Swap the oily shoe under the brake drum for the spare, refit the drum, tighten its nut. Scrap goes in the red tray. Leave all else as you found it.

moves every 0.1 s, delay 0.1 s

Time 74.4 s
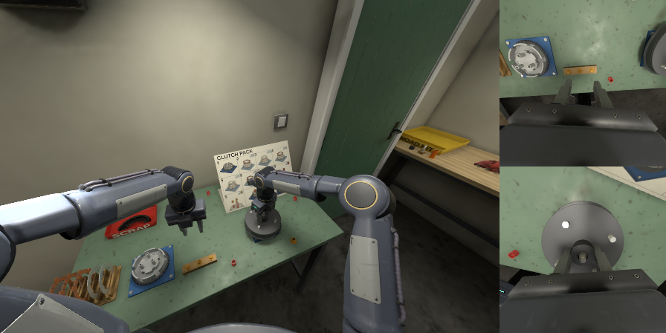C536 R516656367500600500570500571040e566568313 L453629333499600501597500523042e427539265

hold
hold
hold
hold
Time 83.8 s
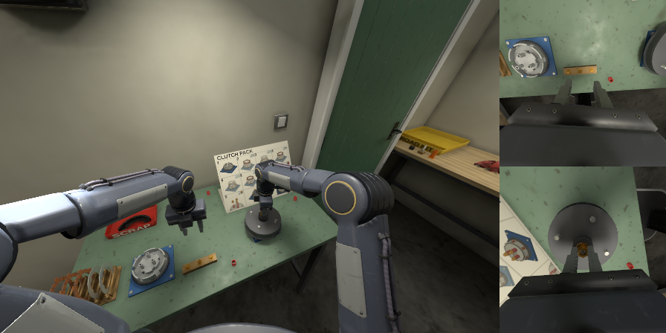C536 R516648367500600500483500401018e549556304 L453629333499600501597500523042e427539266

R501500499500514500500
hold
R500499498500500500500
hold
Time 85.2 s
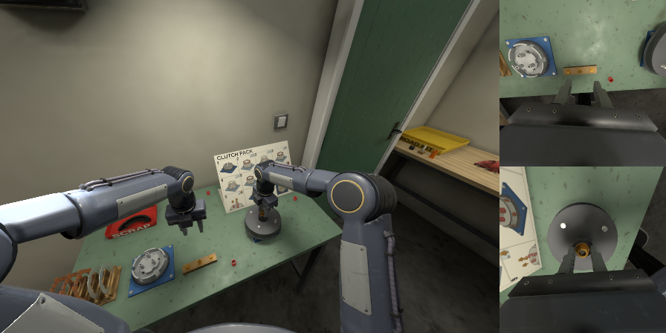C536 R516648367500600500571500429029e557559307 L453629333499600501597500523042e427539266

R500500499500438500500
R501500499500438500500
R501500499500439500500
R500499498500439500500
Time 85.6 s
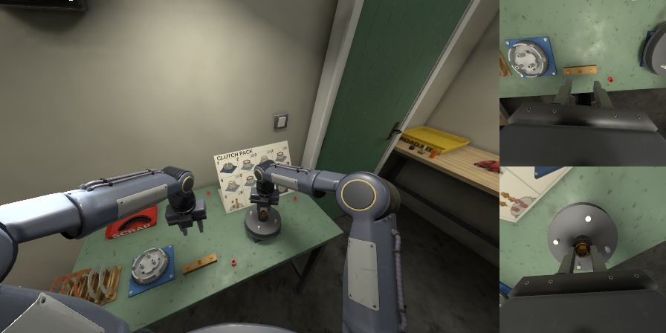C536 R516648367500600500600500508029e563563310 L453630333499600501597500523042e427539266

R500499498499437500500
R500499499500438500500
R501500500500439500500e513513507
R501500499500438500500
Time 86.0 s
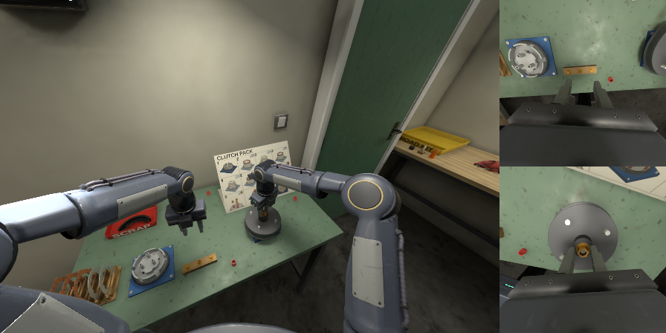C536 R516648367500600500558500582029e567567312 L453630333499600500597500523042e427539266

R501500499500438500500
R500499499500438500500
R500500499500439500500
R500499499500437500500e509514507
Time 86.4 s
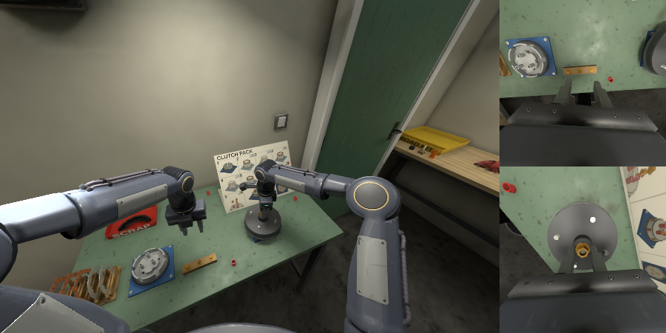C536 R516648367500600500474500597029e571571314 L453630333499600501597500523042e427539266

R500499499500438500500
R500500499500438500500
R501499499500439500500
R500499499500438500500
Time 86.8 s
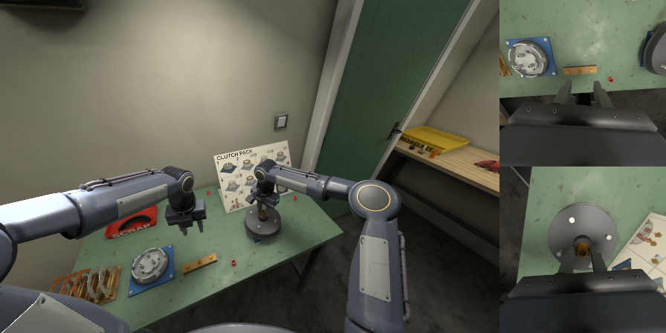C536 R516648367500600500415500552029e574575316 L453629333499600500597500523042e427539266

R500499499500443500500e507513505
R500500499500463500500
R501500499500485501500
hold
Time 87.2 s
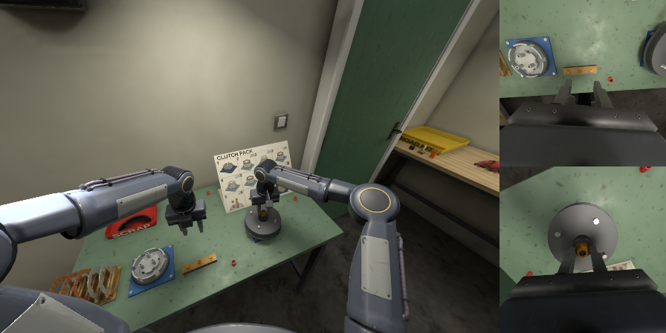C536 R516648367500600500402500478029e576579318 L453629333499600501597500523042e427539266

hold
R499499499500501500471
hold
hold
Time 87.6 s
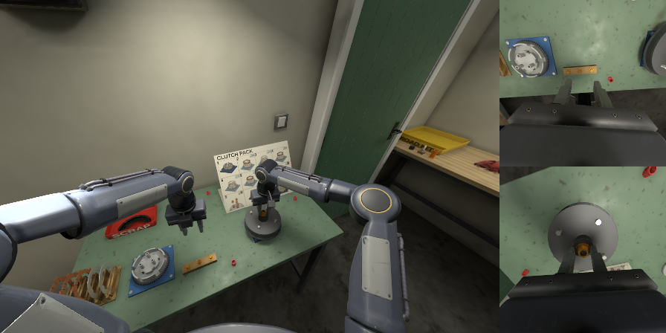C536 R516648367500600500403500478029e576579318 L453629333499600501597500523042e427539266

hold
hold
hold
R501499499500504500500
R501499499500524500500
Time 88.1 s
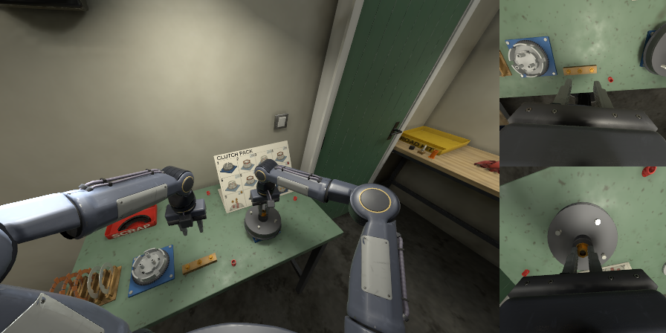C536 R516648367500600500402500478018e576579318 L453629333499600500597500523042e427539266

R501500498500546500500
R501500499500559500500
R501500499500562499500e493490496
R501500499500563499500
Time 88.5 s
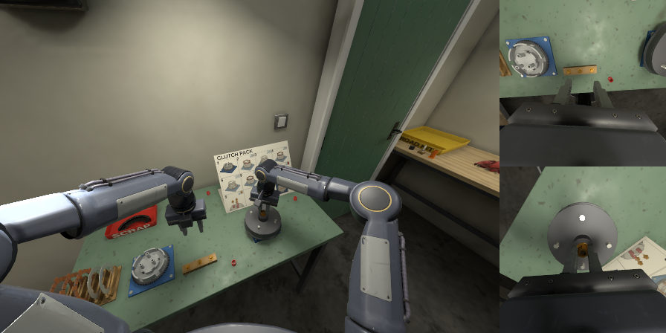C536 R516648367499600500409500540018e575576316 L453629333499600501597500523042e427539266

R500500499500563500500
R500500499500561500500
R500500499500562500500e491491496
R501499499500562500500
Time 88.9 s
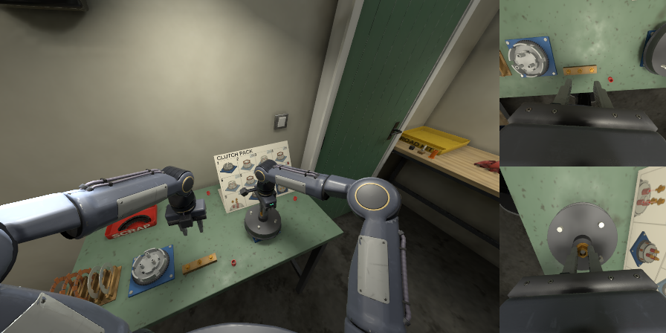C536 R516648367500600500473500596018e571571314 L453630333499600501597500523042e427539266

R501499499500562500500
R501499499500562500500
R500499499500562500500
R500499499500561500500e490493496
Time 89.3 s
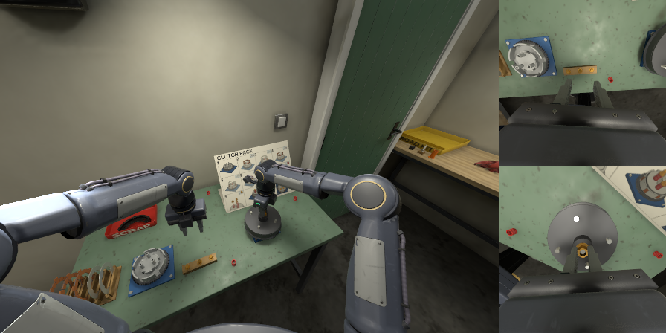C536 R516648367500600500565500576018e566565311 L453629333499600500597500523042e427539266

R500499499500562500500
R501499499500562500500
R501499499500562500500
R501499499500561500500
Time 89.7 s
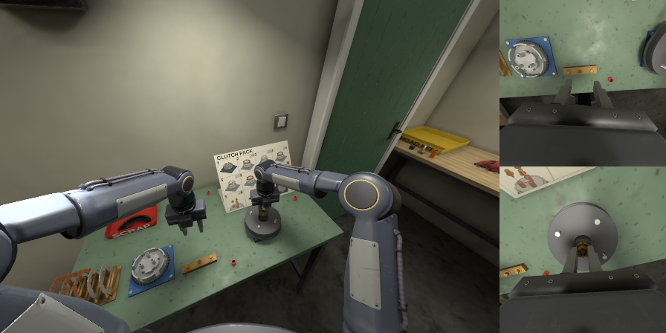C536 R516648367500600500600500499018e561562309 L453629333499600501597500523042e427539266

R501499499500562500500
R501499499500562500500e488494496
R501499499500563500500
R501499499500563500500
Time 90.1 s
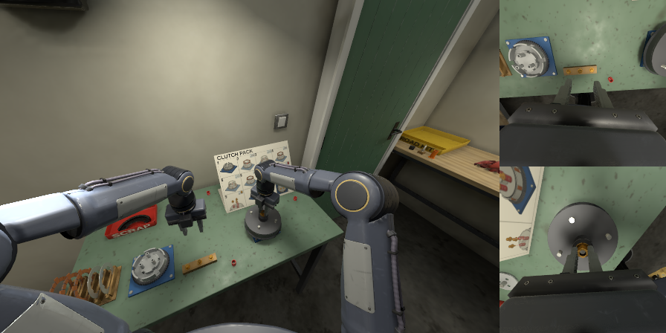C536 R516648367500600500571500429018e557560307 L453629333499600501597500523042e427539266

R501499499500561500500
R501499499500562500500
R501499499500557500511
R501499499500538500500
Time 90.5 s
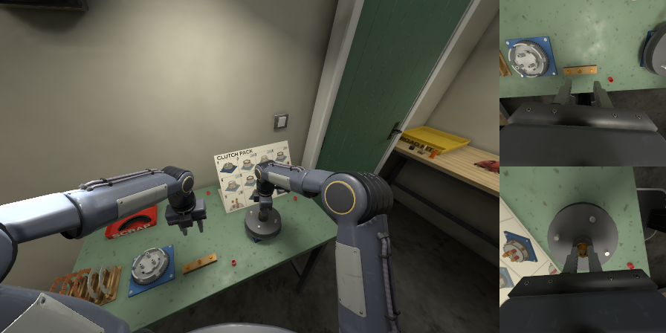C536 R516649367500600500492500400018e551557305 L453629333499600500597500523042e427539266

hold
hold
hold
R500500499500500500500
hold
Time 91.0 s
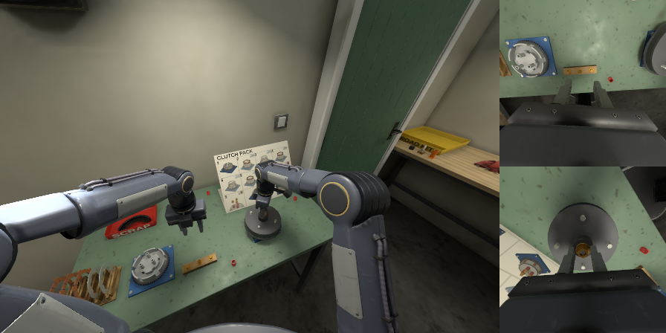C536 R516649367500600499469499405029e548556304 L453629333499600500597500523042e427539266

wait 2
R501499498501476500500e509503504
R501499498501451500500
R501499499500440500500
R500499499500439500500
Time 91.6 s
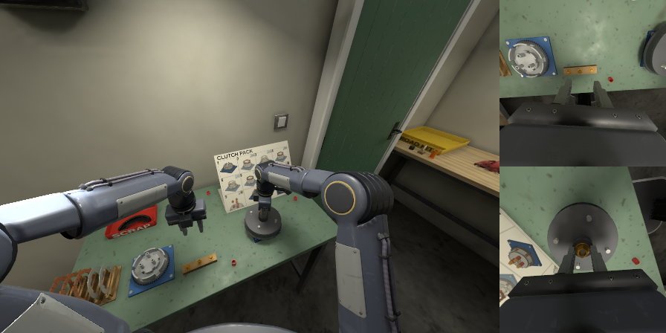C536 R516648367500600500512500401029e553557305 L453629333499600500597500523042e427539266

R500499499500439500500
R500499499500438500500
R500500499500438500500e516510509
R500500499500438500500
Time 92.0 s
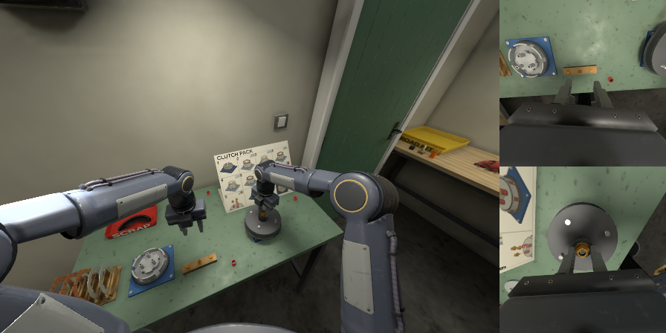C536 R516648367500600500577500436029e557559307 L453629333499600501597500523042e427539266

R501500499500438500500
R501499499500439500500
R500499499500438500500
R500499499500438500500
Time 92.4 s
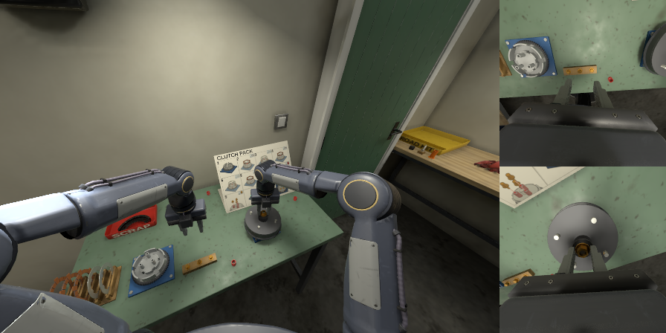C536 R516649367500600500596500529029e564564310 L453630333499600501597500523042e427539266

R500500499500439500500
R501500499500437500500e513513508
R501500499500438500500
R501499499500439500500
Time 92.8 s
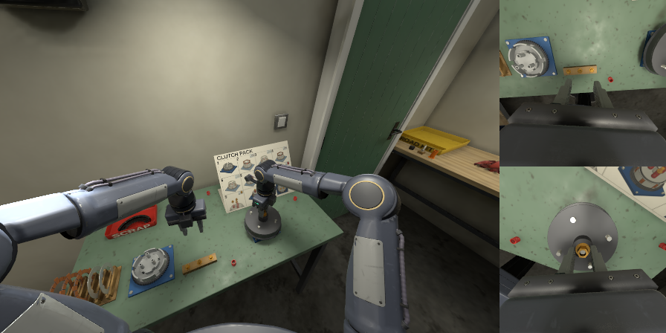C536 R516649367500600500540500592029e569568313 L453630333499600501597500523042e427539266

R500499498500438500500
R500499499500438500500
R500500499500439500500e509514506
R500500499500438500500
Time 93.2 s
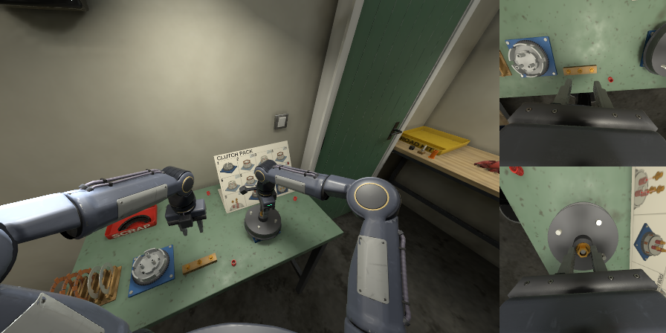C536 R516649367500600500465500594029e571571314 L453630333499600501597500523042e427539266

R501500499500439500500
R500498499500438500500
R500499499500438501500e508514506
R500499499500442501500
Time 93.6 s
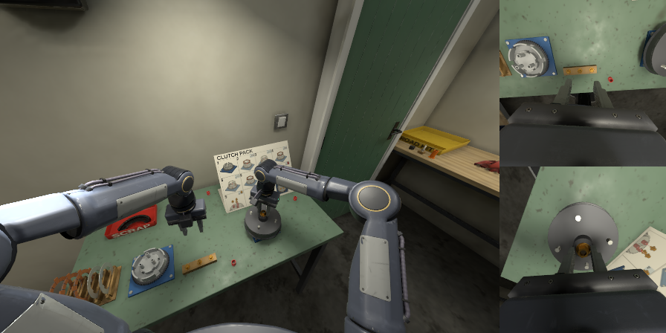C536 R516648367500600500406501534029e574576317 L453629333499600501597500523042e427539266

R501500499500463500500
R500500499501484500500
hold
hold
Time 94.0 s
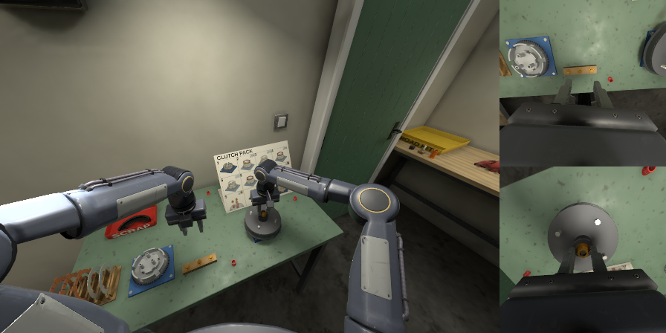C536 R516649367500600500402500479029e576579318 L453629333499600501597500523042e427539266

R500499499500501500471
hold
hold
hold
hold
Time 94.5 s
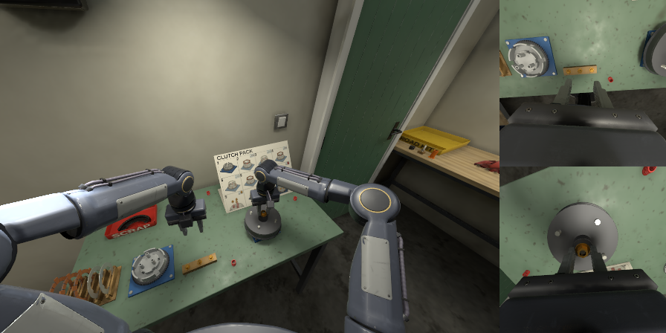C536 R516649367500600500402500479022e576579318 L453629333499600500597500523042e427539266

hold
R501499499500504500500
R501499499500524500500
R501499499500546500500
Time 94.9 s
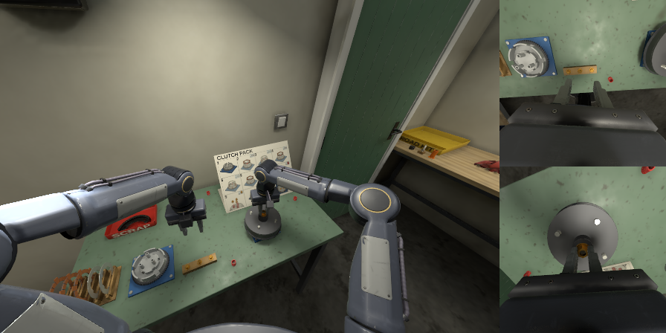C536 R516649367500600500401500484018e576579318 L453629333499600500597500523042e427539266

R501499499500558500500e495491497
R501499499500562500500
R501499499500562500500
R501499499500562500500
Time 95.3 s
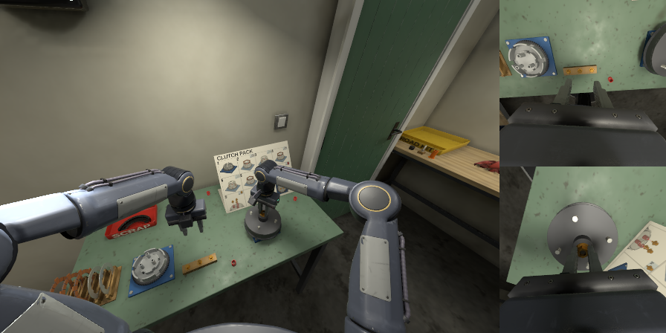C536 R516649367500600500427500569018e573574316 L453630333499600501597500523042e427539266

R501499499500562500500e492491496
R501499499500561500500
R501499499500562500500
R501499499500562500500
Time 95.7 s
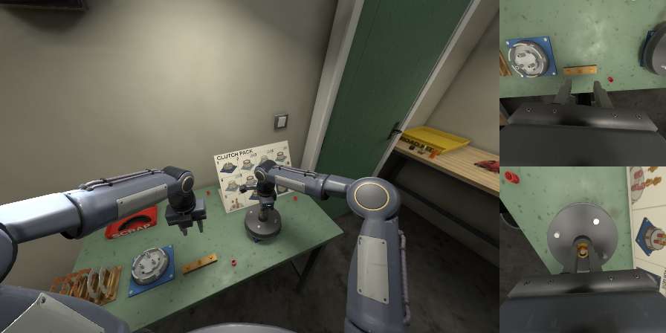C536 R516649367500600500506500600018e570569313 L453630333499600500597500523042e427539266

R501499499500562500500
R501499499500562500500e490492496
R501499499500562500500
R501499499500562500500
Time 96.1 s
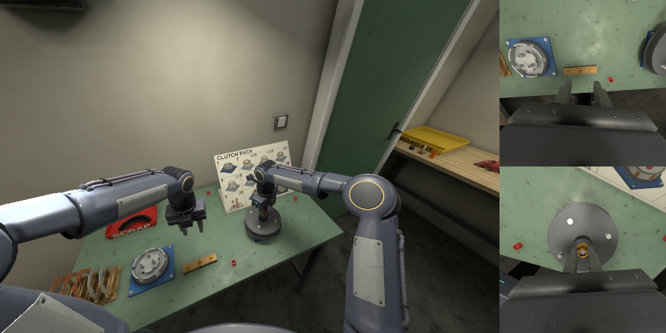C536 R516649367500600500580500559018e566565311 L453629333499600500597500523042e427539266

R501499499500561500500
R501499499500561500500
R501499499500561500500
R501499499500562500500e488494496
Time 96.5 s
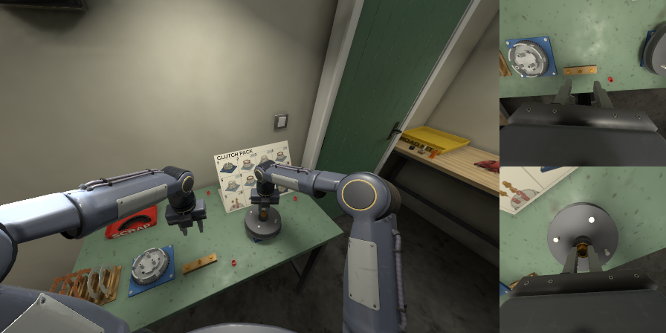C536 R516649367500600500599500487018e561562309 L453629333499600500597500523042e427539266

R501499499500561500500
R501499499500562500500
R501499499500561500500
R501499499500562500500
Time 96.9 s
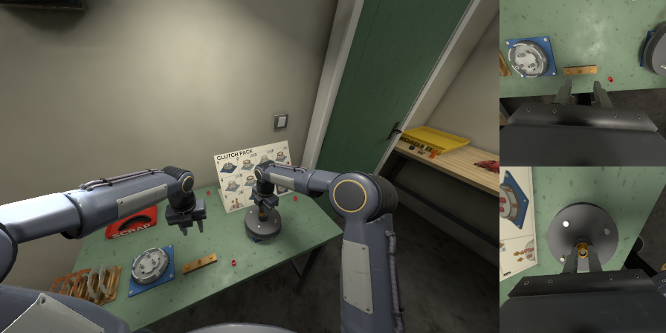C536 R516649367500600500554500416018e556559307 L453629333499600500597500523042e427539266

R501499499500561500500
R501499499500558500511e487496496
R501499499500537500500
hold
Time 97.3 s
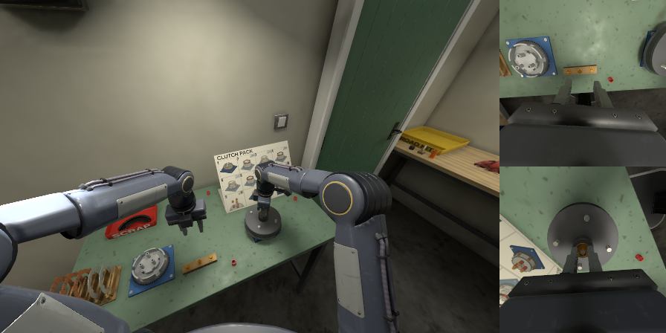C536 R516649367500600500472500404018e549556304 L453630333499600501597500523042e427539266

hold
R500499498500500500500
hold
R500499499
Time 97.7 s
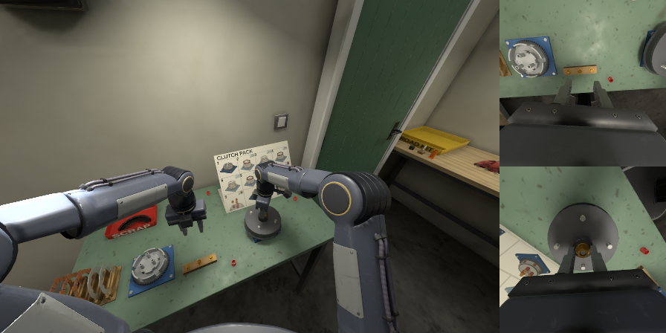C536 R516649367500600500469500405029e549556304 L453630333499600500597500523042e427539266

hold
hold
hold
R500500498500475500500
R500500498500451500500
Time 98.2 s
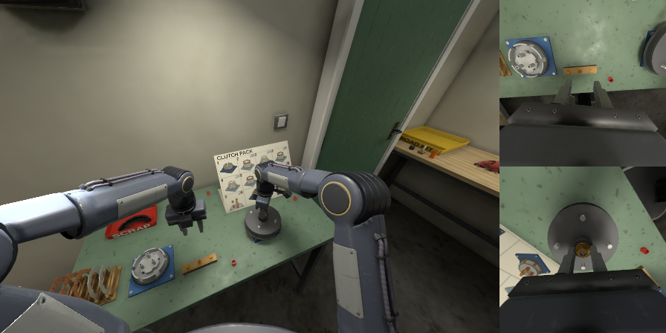C536 R516649367500600500472500404029e549556304 L453630333499600500597500523042e427539266

R501499499500440500500
R501499500500440500500
R501499499500438500500e517509508
R501499499500439500500
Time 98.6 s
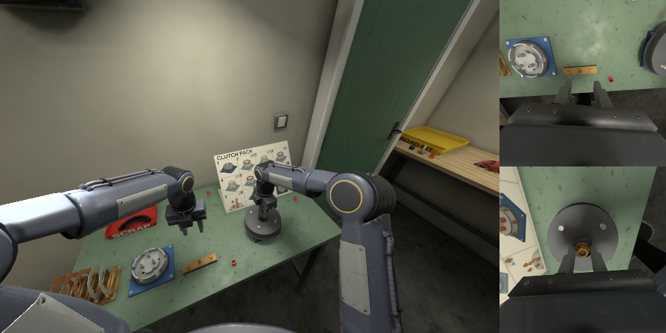C536 R516649367500600500562500422029e556559307 L453630333499600500597500523042e427539266

R501499499500438500500
R500500499500439500500
R500500499500439500500
R500500499500439500500
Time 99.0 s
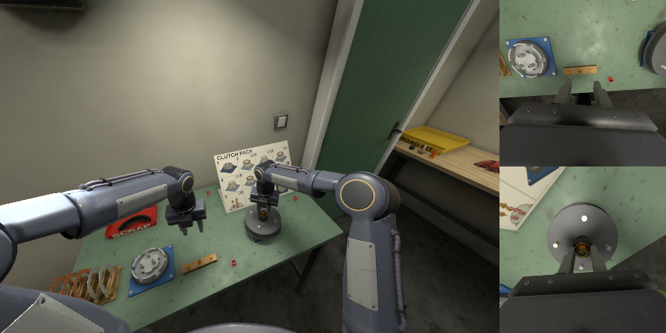C536 R516649367500600500600500496029e561562309 L453629333499600501597500523042e427539266

R500499499500438500500e514511508
R500499499500440500500
R501499499500439500500
R501500499500438500500
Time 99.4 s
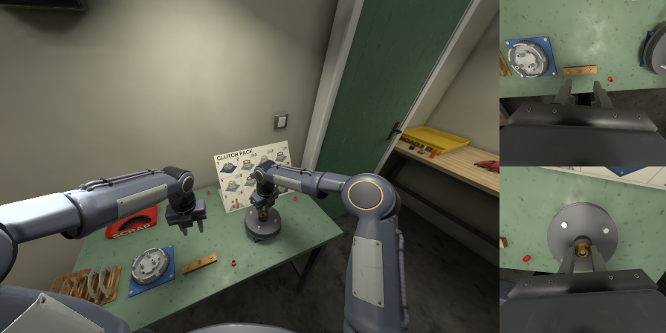C536 R516649367500600500575500566029e566565311 L453630333499600501597500523042e427539266

R500500498500437500500
R500499499500439500500
R500499499500438500500e510514507
R500499499500439500500
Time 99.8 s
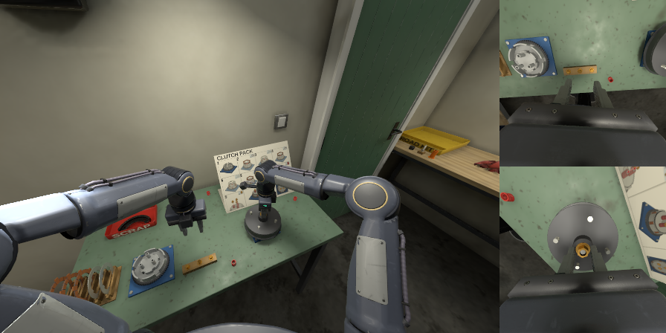C536 R516649367500600500485500599029e571571314 L453630333499600500597500523042e427539266

R501500499500439500500
R500499499500438500500
R500499499500439500500e508513506
R500499499500438500500
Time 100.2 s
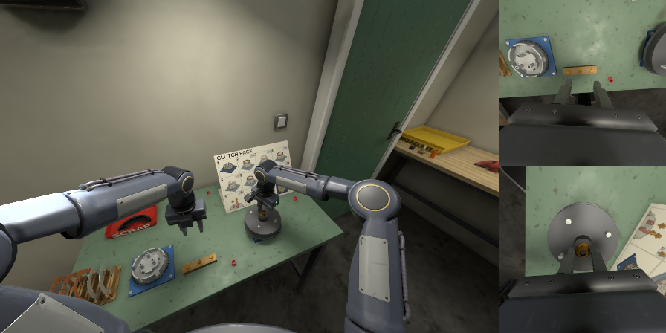C536 R516649367500600500421500561029e573574316 L453629333499600501597500523042e427539266

R501500499500438500500
R500500499500443500500
R500500499500463501500
R500499499500485501500
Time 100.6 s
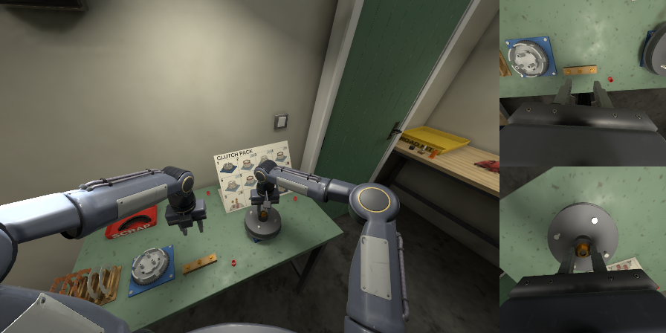C536 R516649367500600500401500484029e576579318 L453630333499600501597500523042e427539266

hold
hold
R500499499501500500471
hold
hold
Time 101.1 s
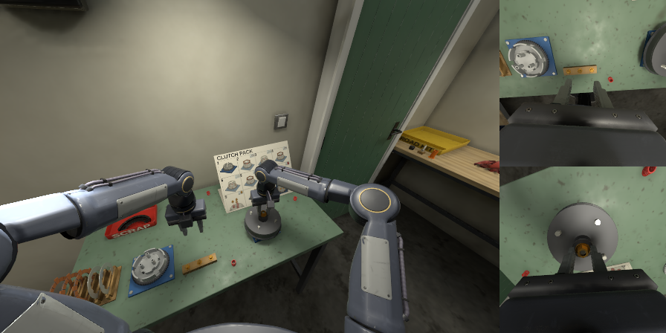C536 R516649367500600500402500478029e576579318 L453630333499600500597500523042e427539266

hold
hold
hold
R501500499500504500500e500504502
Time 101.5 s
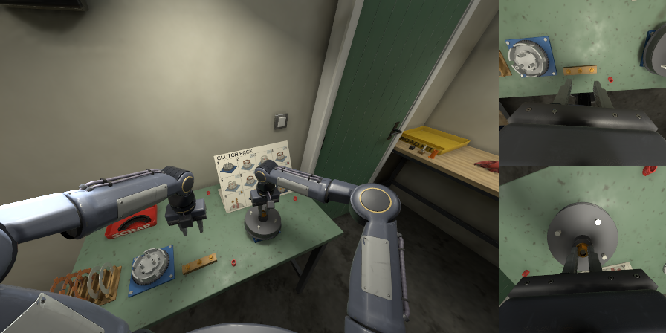C536 R516649367500600500402500478018e576579318 L453630333499600501597500523042e427539266

R501500499500524500500e498500501
R501500499500546500500
R501500499500560500500
R501500499499563500500
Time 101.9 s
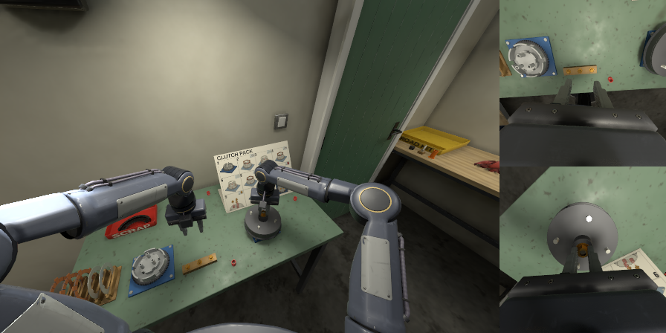C536 R516649367500600500402500520018e576578317 L453630333499600501597500523042e427539266

R501500499500562500500e492491497
R501500499500561500500
R501500499500562500500
R501500499500562500500
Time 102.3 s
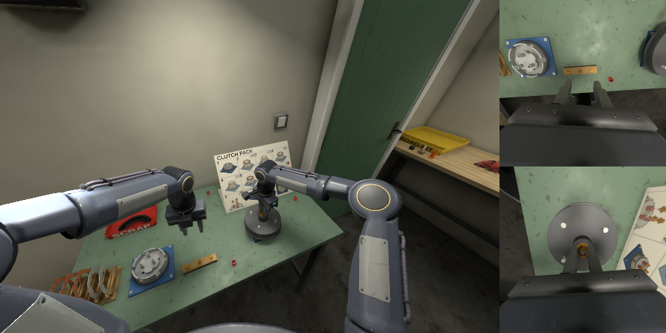C536 R516649367500600500453500588018e573573315 L453630333499600500597500523042e427539266

R501500499500562500500
R501500499500561500500e491492496
R501500499500561500500
R501500499500561500500
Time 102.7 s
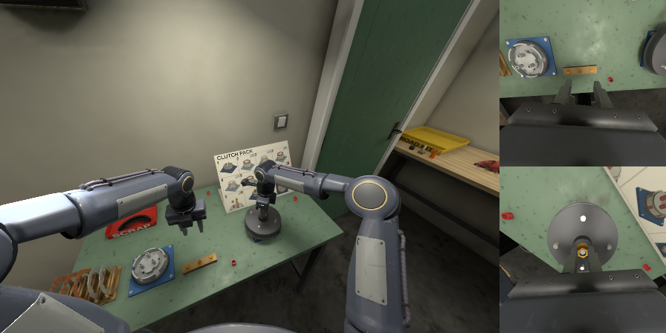C536 R516649367500600500548500588018e568567312 L453629333499600500597500523042e427539266

R501500499500561500500
R501500499500561500500
R501500498500561500500
R501500498500561500500e489493497
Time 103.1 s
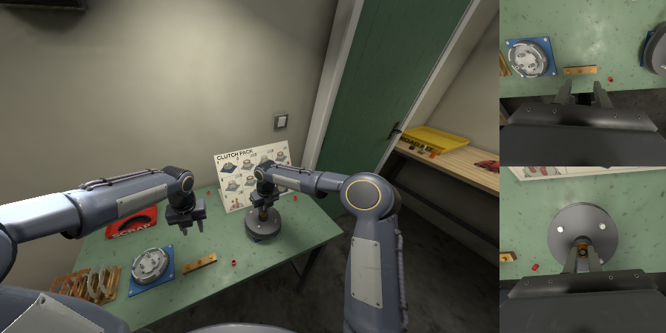C536 R516649367500600500598500521018e563563310 L453629333499600501597500523042e427539266

R501500498500562500500
R501500498500561500500
R501500498500562500500
R501500498500562500500
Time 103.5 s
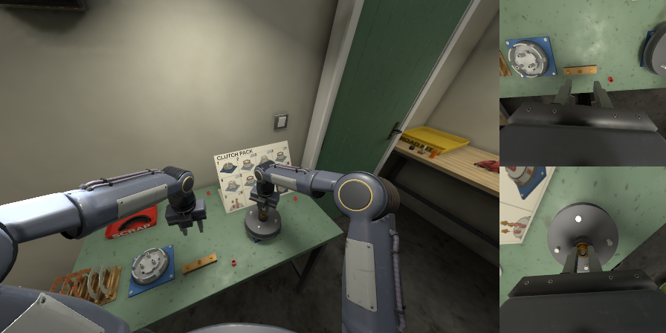C536 R516649367500600500585500447018e559561308 L453630333499600500597500523042e427539266

R501500499500562500500
R500500499500562500500e487496496
R500500499500562500500
R500500499500557500511
